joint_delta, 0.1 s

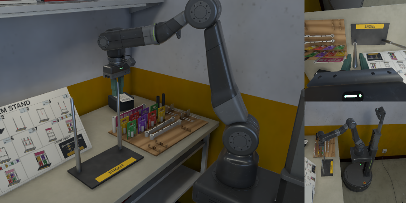R joints -17 29 72 0 79 17, 565 90 286, 0 0 -100, 0 100 0, 24. Torso joints 467. Base. Camera -225 885 708, 56 -73 -38, -79 -61 1

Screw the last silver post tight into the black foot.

R500500500500500500476 B500500500
